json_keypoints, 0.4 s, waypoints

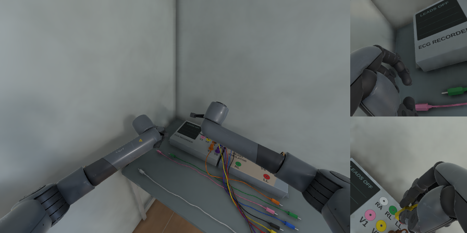R 703 -160 181, 15 -4 -99, 94 -30 15, 1, tips 17 39 122, 24 58 125, 6 55 124, -13 42 57. L 655 92 97, -5 -6 -100, -98 17 4, 8, tips 17 -29 107, 25 -64 109, 6 -44 75, -13 -40 67. Base. Camera 136 2 668, 80 2 -61, 3 -100 0
{"right": {"points": [685.3, -155.6, 299.6, 692.7, -157.0, 179.4, 712.7, -163.4, 182.5], "thumb": [17.0, 38.7, 122.5], "index": [24.5, 58.0, 124.7], "middle": [5.6, 54.8, 124.3], "ring": [-13.5, 41.9, 57.0]}, "left": {"points": [660.9, 100.0, 216.9, 641.2, 94.8, 97.8, 668.5, 90.0, 96.8], "thumb": [17.1, -29.4, 107.2], "index": [25.5, -63.6, 108.9], "middle": [5.6, -43.8, 75.4], "ring": [-13.1, -40.2, 67.0]}, "base": [0.0, 0.0, 0.000]}

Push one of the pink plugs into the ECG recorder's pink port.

{"right": {"points": [706.2, -161.7, 241.3, 712.3, -168.6, 121.3, 731.1, -174.5, 124.2], "thumb": [21.4, 69.3, 106.7], "index": [23.5, 40.2, 117.4], "middle": [5.6, 39.2, 116.0], "ring": [-13.2, 41.1, 57.6]}, "left": {"points": [666.0, 130.7, 177.9, 652.7, 132.0, 57.9, 680.0, 127.6, 57.9], "thumb": [16.7, -29.3, 107.5], "index": [25.3, -63.3, 109.4], "middle": [5.6, -43.8, 75.5], "ring": [-13.1, -40.2, 67.1]}}
